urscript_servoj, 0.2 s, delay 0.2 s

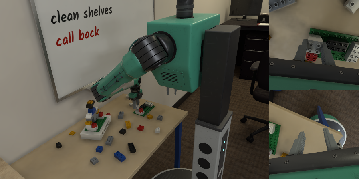R joints 61 73 -114 129 -135 58 -56, 296 -339 108, -1 1 -100, -80 -60 0, 44. L joints 52 1 -94 78 53 -79 85, 458 -116 58, 0 0 -100, 7 -100 0, 31. Torso joints 774. Base. Camera -375 888 817, 58 -69 -43, -79 -62 -6
servoj([1.0631, 1.2779, -1.9964, 2.2571, -2.3484, 1.0183, -0.9734]) # right
rq_move(154) # right
servoj([0.9153, 0.0253, -1.6323, 1.3673, 0.9304, -1.3855, 1.4918]) # left
rq_move(183) # left
set_torso([0.774])
set_base([0.000, 0.000, 0.0000])

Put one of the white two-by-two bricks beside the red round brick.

servoj([1.0634, 1.2785, -1.9964, 2.2569, -2.3476, 1.0177, -0.9747]) # right
servoj([0.9038, 0.0261, -1.6384, 1.3683, 0.9170, -1.3769, 1.4979]) # left
rq_move(255) # left
set_base([0.000, 0.000, -0.0005])
